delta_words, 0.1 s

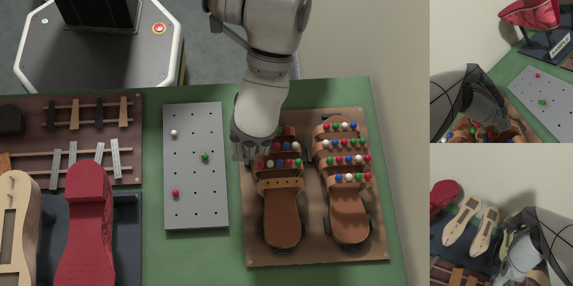R -406 538 267, 0 100 0, -9 0 -100, 104, tips 9 -10 133, 25 112 135, 7 113 135, -11 113 131. L 36 749 295, -1 100 -7, 21 7 98, 0, tips 18 -40 123, 19 -60 124, 7 -47 73, -11 -44 65. Base. Camera 839, -1 93 37, 100 2 0

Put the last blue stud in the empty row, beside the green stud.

R right 0 L right 41 up 13 near 31 tipaway 0t500495498i500504498m500500500r500500500 B500500500
